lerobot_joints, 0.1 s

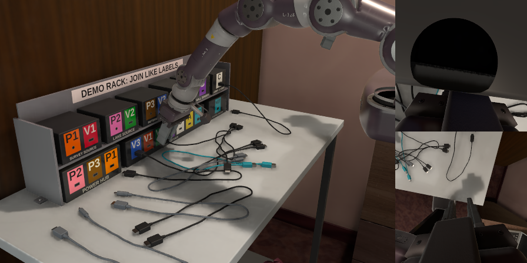R joints 33 -1 8 133 26 33 -74, 333 -299 293, 27 11 -96, 35 -94 -1, 29. L joints -6 70 8 61 -7 15 12, 668 133 43, 42 -1 -91, -1 -100 0, 19. Torso joints 842. Base. Camera 37 977 490, 48 -79 -38, -85 -52 1
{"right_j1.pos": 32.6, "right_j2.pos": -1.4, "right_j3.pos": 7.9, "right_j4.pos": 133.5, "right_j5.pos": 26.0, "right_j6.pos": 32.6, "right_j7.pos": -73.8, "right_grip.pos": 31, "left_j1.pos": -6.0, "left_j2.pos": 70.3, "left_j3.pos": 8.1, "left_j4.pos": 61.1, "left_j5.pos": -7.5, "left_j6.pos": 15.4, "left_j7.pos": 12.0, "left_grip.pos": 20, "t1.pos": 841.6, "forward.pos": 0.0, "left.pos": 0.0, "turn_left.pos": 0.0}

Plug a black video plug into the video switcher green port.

{"right_j1.pos": 32.6, "right_j2.pos": -1.4, "right_j3.pos": 7.9, "right_j4.pos": 133.5, "right_j5.pos": 26.0, "right_j6.pos": 32.6, "right_j7.pos": -73.8, "right_grip.pos": 31, "left_j1.pos": -5.9, "left_j2.pos": 70.7, "left_j3.pos": 7.8, "left_j4.pos": 60.6, "left_j5.pos": -6.9, "left_j6.pos": 16.0, "left_j7.pos": 11.4, "left_grip.pos": 0, "t1.pos": 841.7, "forward.pos": -0.2, "left.pos": 0.0, "turn_left.pos": 0.0}
